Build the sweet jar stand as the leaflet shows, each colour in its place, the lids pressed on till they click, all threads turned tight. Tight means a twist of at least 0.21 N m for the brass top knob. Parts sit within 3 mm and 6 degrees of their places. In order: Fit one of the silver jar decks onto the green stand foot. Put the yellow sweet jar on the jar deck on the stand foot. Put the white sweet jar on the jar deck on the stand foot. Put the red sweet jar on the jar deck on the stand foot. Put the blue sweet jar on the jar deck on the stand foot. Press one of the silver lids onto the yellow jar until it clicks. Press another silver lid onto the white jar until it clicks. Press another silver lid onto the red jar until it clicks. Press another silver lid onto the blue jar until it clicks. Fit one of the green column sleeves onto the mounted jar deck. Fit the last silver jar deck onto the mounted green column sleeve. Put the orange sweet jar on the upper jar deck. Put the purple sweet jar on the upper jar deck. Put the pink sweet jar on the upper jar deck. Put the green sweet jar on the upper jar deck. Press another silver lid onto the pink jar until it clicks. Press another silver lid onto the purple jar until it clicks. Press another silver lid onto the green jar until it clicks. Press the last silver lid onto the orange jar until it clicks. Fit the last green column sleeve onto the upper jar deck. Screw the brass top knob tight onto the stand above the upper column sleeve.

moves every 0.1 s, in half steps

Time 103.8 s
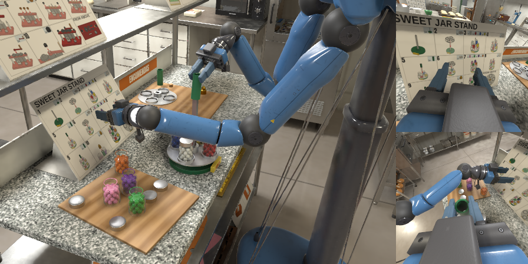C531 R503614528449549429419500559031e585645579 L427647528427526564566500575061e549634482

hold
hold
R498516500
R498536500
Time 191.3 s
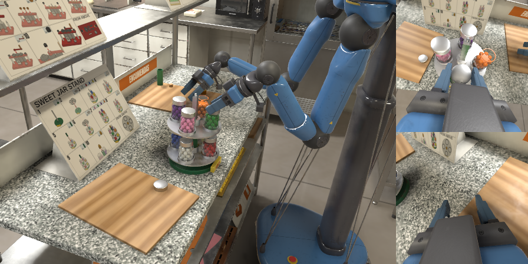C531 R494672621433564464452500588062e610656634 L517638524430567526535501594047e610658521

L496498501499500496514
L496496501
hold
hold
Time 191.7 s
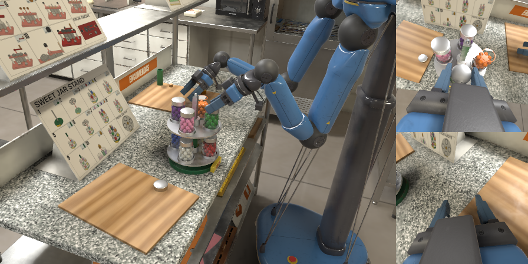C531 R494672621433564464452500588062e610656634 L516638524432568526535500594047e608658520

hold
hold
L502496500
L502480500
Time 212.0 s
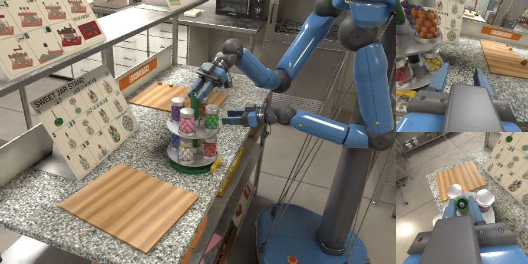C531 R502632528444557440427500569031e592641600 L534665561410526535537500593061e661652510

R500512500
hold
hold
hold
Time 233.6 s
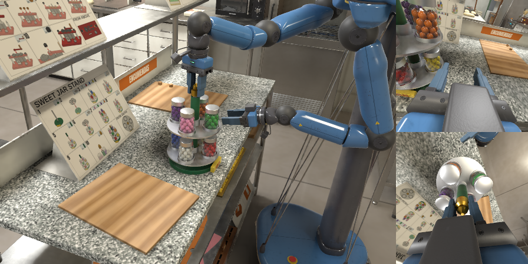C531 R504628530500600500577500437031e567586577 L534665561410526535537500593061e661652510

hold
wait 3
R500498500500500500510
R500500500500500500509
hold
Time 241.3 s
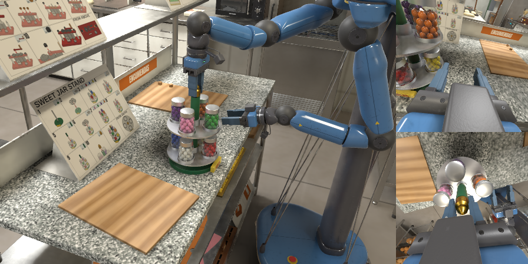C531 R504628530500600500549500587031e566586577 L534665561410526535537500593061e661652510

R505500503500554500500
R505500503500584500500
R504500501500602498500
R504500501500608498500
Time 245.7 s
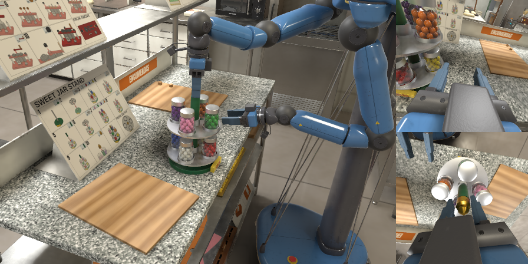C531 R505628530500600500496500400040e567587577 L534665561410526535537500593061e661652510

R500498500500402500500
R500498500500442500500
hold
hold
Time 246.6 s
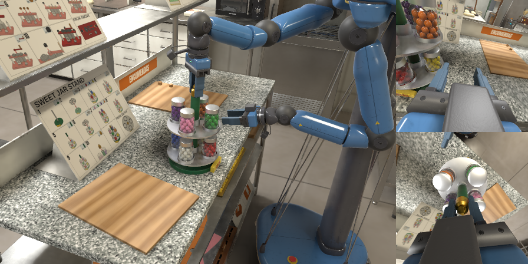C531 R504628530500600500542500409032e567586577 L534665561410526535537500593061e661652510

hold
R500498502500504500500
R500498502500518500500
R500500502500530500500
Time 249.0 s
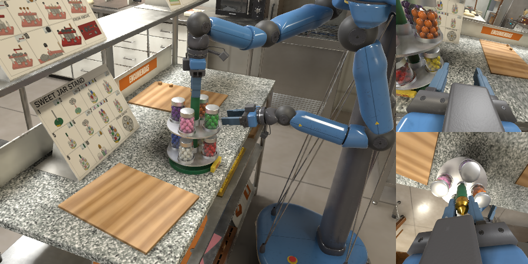C531 R504628530500600500492500600031e567586577 L534665560410526536537500593061e661652510

R505498505500576498500
R505498503500548498500
R505498503500538498500
R505498503500536500500
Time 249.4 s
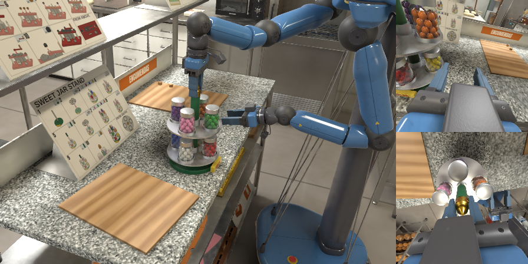C531 R504628530500600500539500592031e566586577 L534665561410526536537500593061e661652510

R505498503500536500500
R505498503500536498500
R505498503500536498500
R505498503500536500500
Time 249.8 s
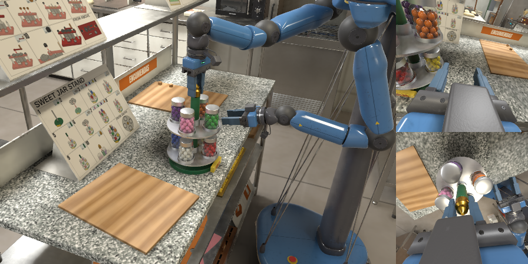C531 R504628530500600500563500578031e566586577 L534665560410526535537500593061e661652510

R504498501500536500500
R504498501500536500500
R504498501500536500500
R504498501500542500500
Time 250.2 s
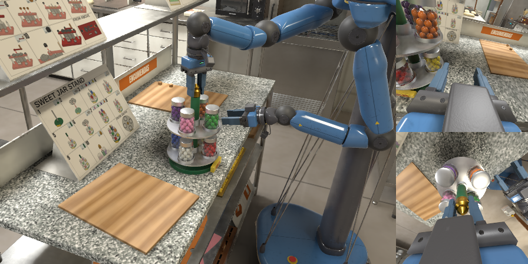C531 R504628530500600500582500557031e567586577 L534665561410526535537500593061e661652510

R504500501500570500500
R504500501500596500500
R504500501500606500500
R502500502500608500500
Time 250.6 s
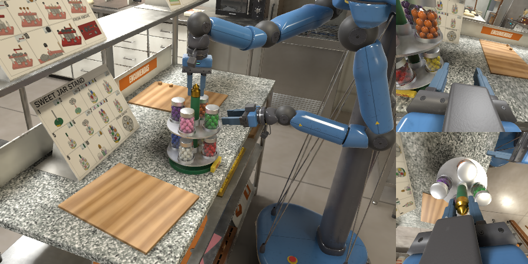C531 R504628530500600500599500488031e567587577 L534665561410526535537500593061e661652510

R502500502500608500500
R502500502500598500500
R502500502500558500500
hold
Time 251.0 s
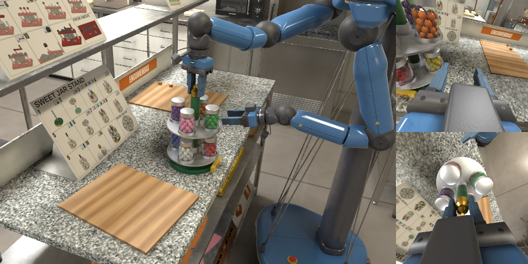C531 R504628530500600500577500437031e567587577 L534665561410526535537500593061e661652510

R500498502500502498500
hold
R500500502500500500500
hold
hold
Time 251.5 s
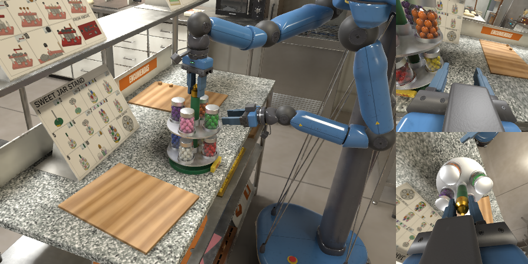C531 R504628530500600500577500436031e567586577 L534665561410526535537500593061e661652510

R500500502500500500510
R500500502500500500509
hold
hold
hold
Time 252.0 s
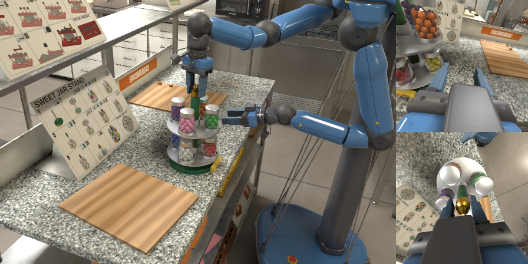C531 R504629530500600500577500436040e567587577 L534665561410526536537500593061e661652510

hold
R502498498500488500500
R502498498500448500500
R500498500500410500500
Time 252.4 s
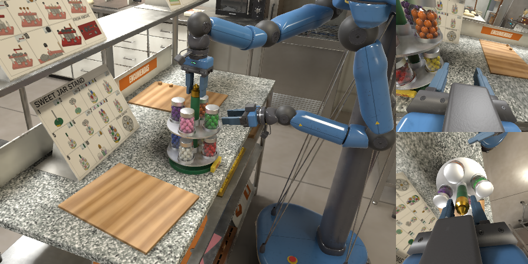C531 R504628530500600500591500459040e567586577 L534665561410526535537500593061e661652510

R500500500500396500500
R500500500500392500500
R500500500500392500500
R500498500500392500500
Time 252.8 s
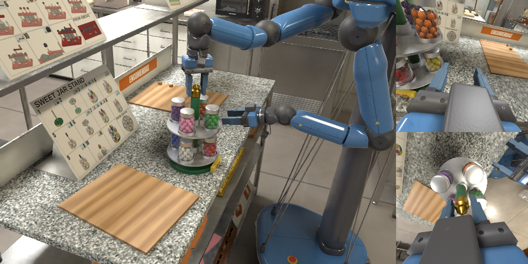C531 R504628530500600500592500539040e567586577 L534665561410526535537500593061e661652510

R500498502500392500500
R500500502500392500500
R500500500500392498500
R500498500500392498500
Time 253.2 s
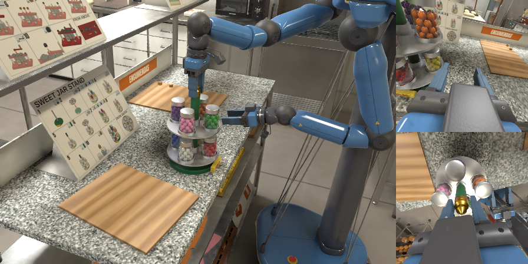C531 R504628530500600500532500595040e566586577 L534665561410526535537500593061e661652510

R502500500500392500500
R502502500500392500500
R500500500500392500500
R500498500500392500500
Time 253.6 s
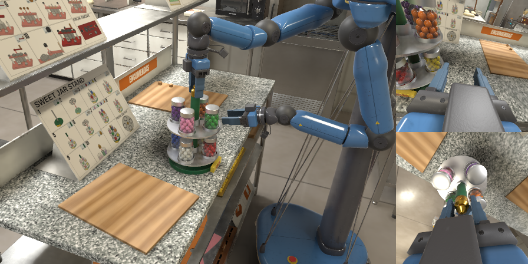C531 R504628530500600500452500588040e566586577 L534665561410526535537500593061e661652510

R500498500500392500500
R500498500500392500500
R500500502500392500500
R502500502500392500500
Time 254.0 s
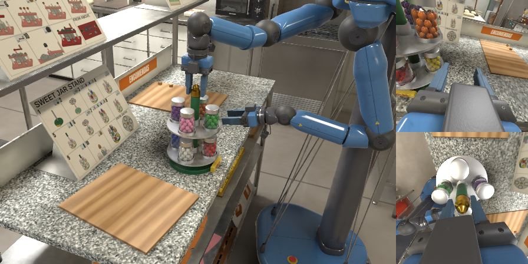C531 R504628530500600500403500524040e567586577 L534665561410526535537500593061e661652510

R500500500500392500500
R500500500500392500500
R500498500500392500500
R500500500500392500500
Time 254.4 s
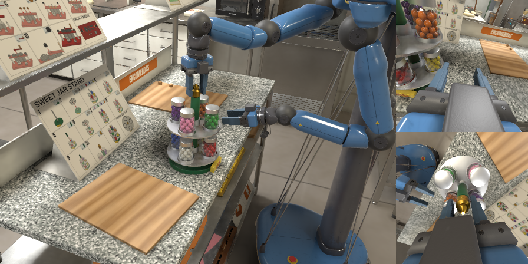C531 R504628530500600500417500444040e567586577 L534665561410526535537500593061e661652510

R500500500500390500500
R502500500500392500500
R502498500500392500500
R500498500500392500500
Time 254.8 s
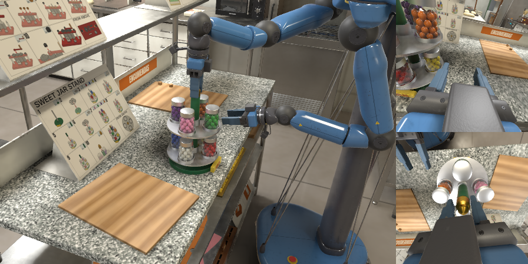C531 R505628530500600500486500401040e567586577 L534665561410526535537500593061e661652510

R500500500500392500500
R500500500500402500500
R500500500500444500500
R500498500500482500500
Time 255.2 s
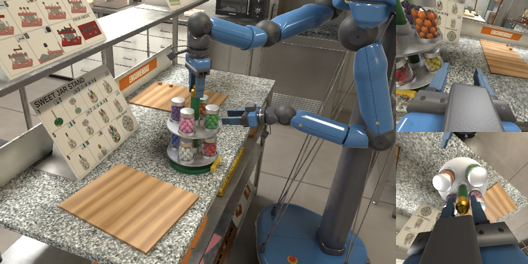C531 R504628530500600500541500409040e567586577 L534665561410526535537500593061e661652510

hold
R500500502500500500460
hold
hold
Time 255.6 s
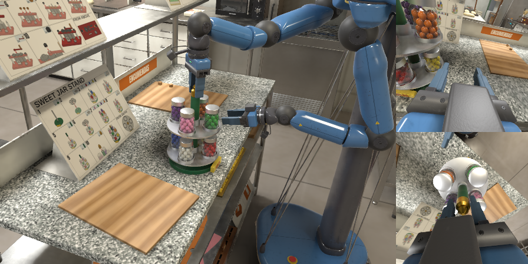C531 R505629530500600500542500409032e567586577 L534665561410526535537500593061e661652510

hold
hold
hold
R500498502500512500500
R500498502500552500500
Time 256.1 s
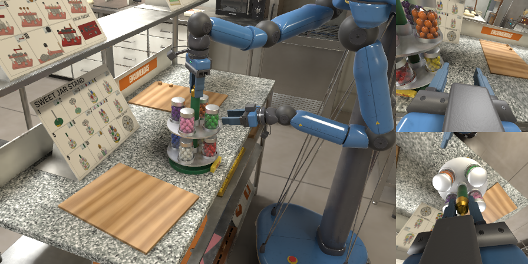C531 R505629530500600500539500408031e567587577 L534665561410526535537500593061e661652510

R500498502500590500500
R498498502500606500500
R498498502500602500500
R499498504500576500500
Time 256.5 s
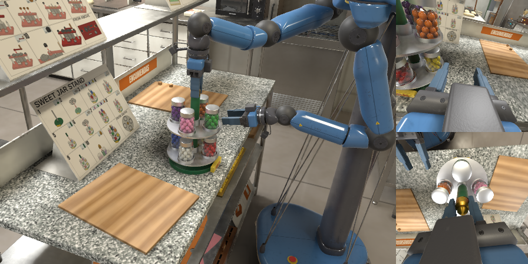C531 R505629529500600500468500405031e567586577 L534665560410526535537500593061e661652510

R499498504500550500500
R499498504500540500500
R499498504500538500500
R499498504500538500500
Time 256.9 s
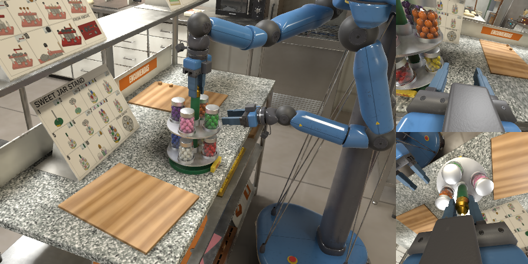C531 R505629529500600500439500421031e567586577 L534665560410526535537500593061e661652510

R499498506500544500500
R499498506500570500500
R499498506500598500500
R501498506500608500500
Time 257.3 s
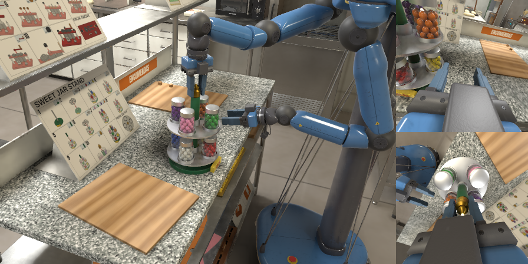C531 R504629529500600500412500453031e567586577 L534665560410526535537500593061e661652510

R501498506500610500500
R501498506500610500500
R502498508502610500500
R504498507502610500500
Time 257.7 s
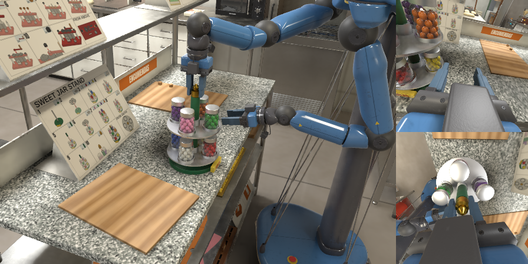C531 R504629529500600499410500543031e567586577 L534665560410526536537500593061e661652510

R504498507502608500500
R506498507502610500500
R505498505502610500500
R505498505502610498500
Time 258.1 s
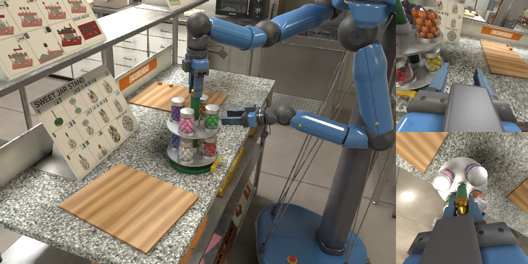C531 R504629529500600500471500596031e567586577 L534665560410526536537500593061e661652510

R505498505500610498500
R505498505500610500500
R507498503500608500500
R507498503500608498500
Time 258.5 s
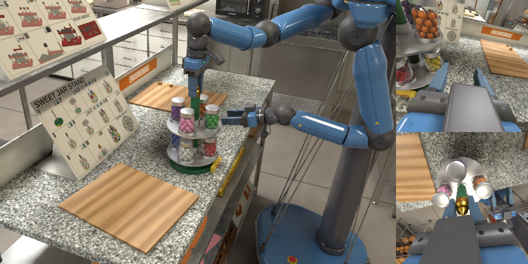C531 R504629530500600500552500586031e567587577 L534665561410526536537500593061e661652510

R507498503500610498500
R504498501500610500500
R504498501500608500500
R504498501500610500500
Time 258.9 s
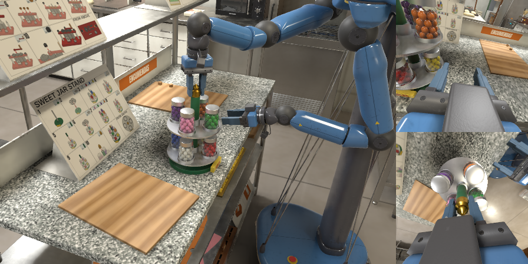C531 R504629530500600500598500520031e567587577 L534665561410526535537500593061e661652510

R504498501500610500500
R502498500500610500500
R502498500500598498500
R502498500500558498500
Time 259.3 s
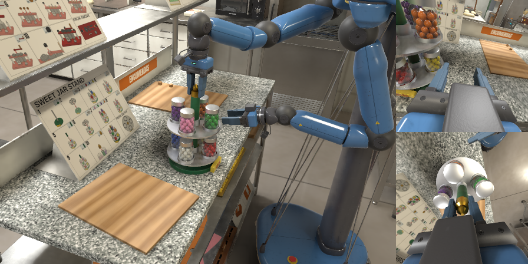C531 R504629530500600500582500443031e567587577 L534665561410526535537500593061e661652510

hold
hold
R500498500500500500500
hold
R500498500500500500510
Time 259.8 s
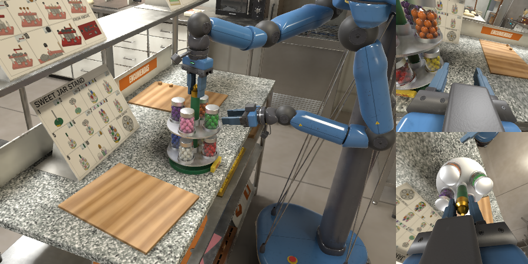C531 R504629530500600500577500436031e567587577 L534665561410526535537500593061e661652510

R500498500500500500509
hold
hold
R500500502500490500500
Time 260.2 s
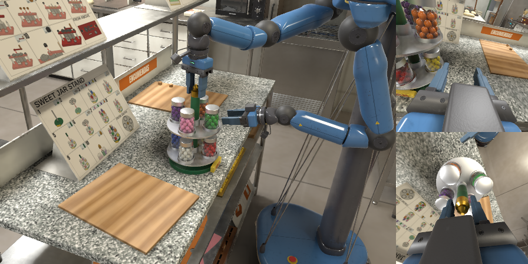C531 R504629530500600500578500437040e567586577 L534665561410526535537500593061e661652510

R500500502500450500500
R502500500500414500500
R502500500500400500500
R500500500500396500500
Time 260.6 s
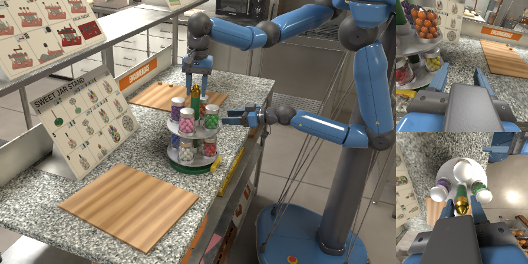C531 R504629530500600500600500496040e567587577 L534665561410526535537500593061e661652510

R500500500500394500500
R500498500500396500500
R500500500500396500500
R500500500500396500500
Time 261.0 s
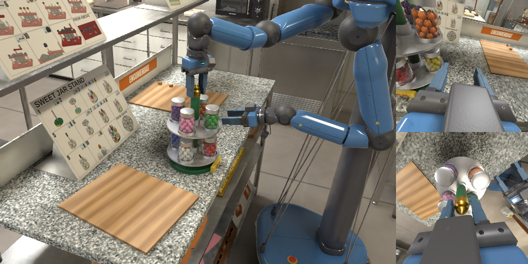C531 R504629530500600500572500570040e567587577 L534665561410526535537500593061e661652510

R500500502500396500500
R500498502500396500500
R500498500500396500500
R502498500500396500500
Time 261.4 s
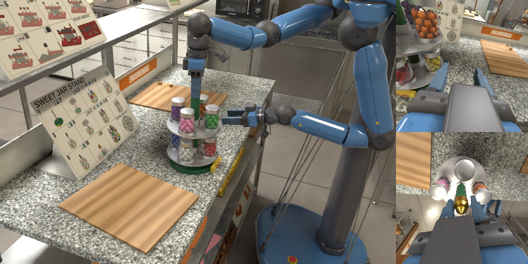C531 R504629530500600500500500600040e567587577 L534665561410526535537500593061e661652510

R502500500500396500500
R500500500500396500500
R500500500500396500500
R500498500500396500500
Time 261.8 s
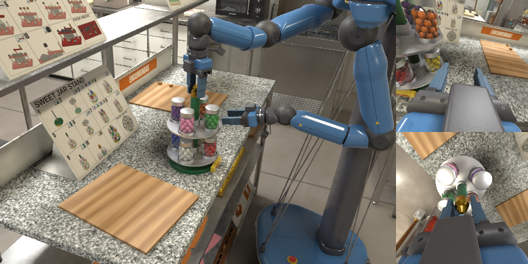C531 R504629530500600500428500570040e567587577 L534665561410526535537500593061e661652510

R500500500500396500500
R500500500500396500500
R500500502500396500500
R500498500500396500500
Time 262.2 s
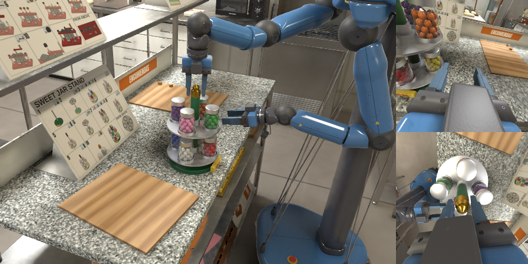C531 R504629530501600500400501496040e566586577 L534665561410526535537500593061e661652510

R502500500500396500500
R502500500500396502500
R500500500500396500500
R500498500500396500500
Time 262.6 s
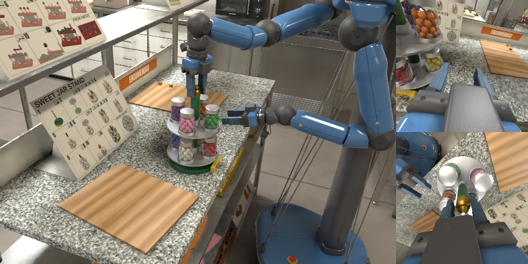C531 R504629530501600500433501426040e567586577 L534665561410526535537500593061e661652510

R500498500498396500500
R500500502500396500500
R500500502500396500500
R500500500500406500500
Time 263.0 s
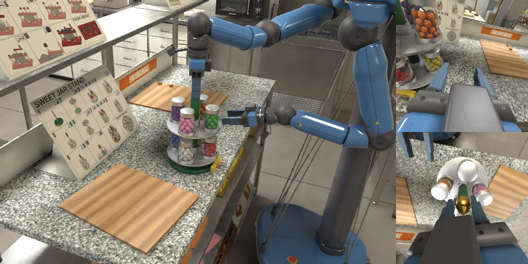C531 R504629530500600500506500400040e567586577 L534665561410526535537500593061e661652510

R500500500500444500500
hold
hold
R500500500500500500460
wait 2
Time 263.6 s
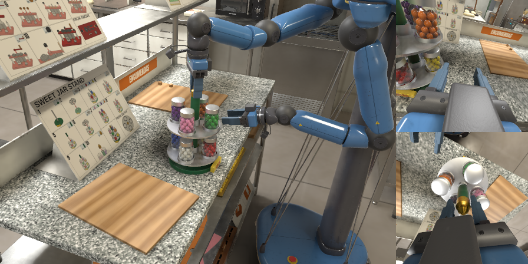C531 R504629530500600500522500402040e566586577 L534665561410526535537500593061e661652510

hold
hold
R500498502
R500498502500512500500
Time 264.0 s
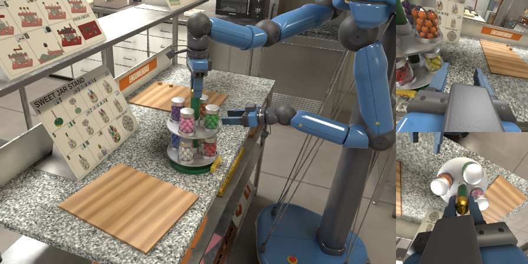C531 R504629530500600500522500402031e566586577 L534665560410526535537500593061e661652510

R500498502500552500500
R500498502500590500500
R500498502500606500500
R501498504500608500500
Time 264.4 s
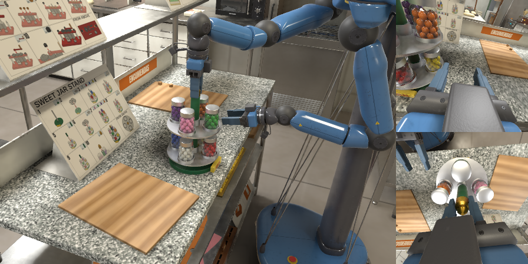C531 R504629529500600500465500406031e567586577 L534665560410526535537500593061e661652510

R501498504500608500500
R501498504500608500500
R501498504500608500500
R501498506502608500500
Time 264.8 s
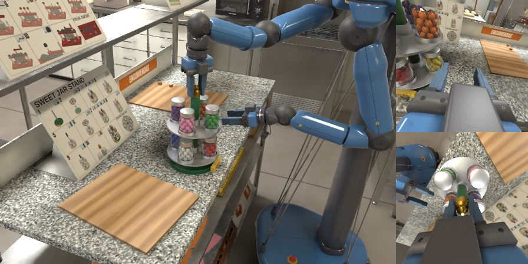C531 R504629529500600500412500452031e567587577 L534665560410526535537500593061e661652510

R501498506502608500500
R501498506502610500500
R503498505502610500500
R503498505500608500500
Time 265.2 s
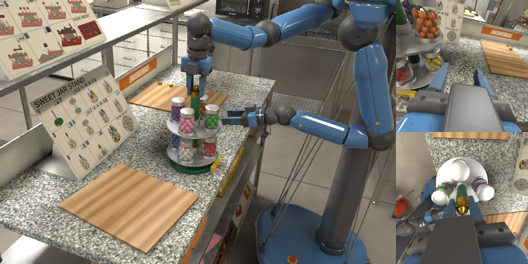C531 R504629529500600500405500532031e567586577 L534665560410526535537500593061e661652510

R503498503500608500500
R503498503500610500500
R503498503500612500500
R498498502502612500500
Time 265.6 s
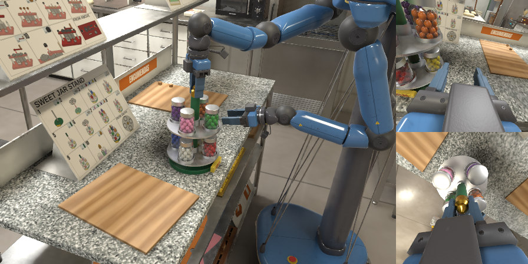C531 R505629530500600500459500591032e567588577 L534665561410526535537500593061e661652510

R498500502500610498500
R497500503500610500500
R499500504500610500500
R499500504500602500500
